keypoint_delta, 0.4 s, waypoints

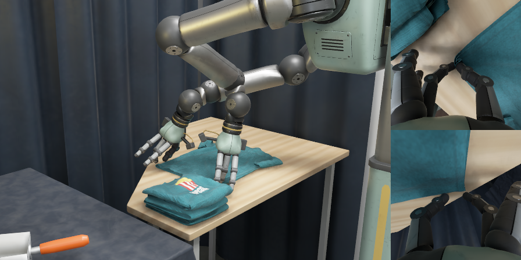R -110 573 1568, -42 90 15, -62 -16 -77, 26, tips 0 -23 145, 23 101 130, 0 21 147, -23 102 129. L 83 572 1394, -20 98 -9, -8 7 99, 0, tips 0 10 145, 23 -78 146, 0 -7 149, -23 -77 145. Base. Camera 1353, 0 29 96, 100 -1 0

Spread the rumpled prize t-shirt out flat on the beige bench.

R481502483502500504496498497t500500500i500502499m500500500r500500501 L480498490527504504534506505t500486494i500501500m500524487r500500500 B500500500
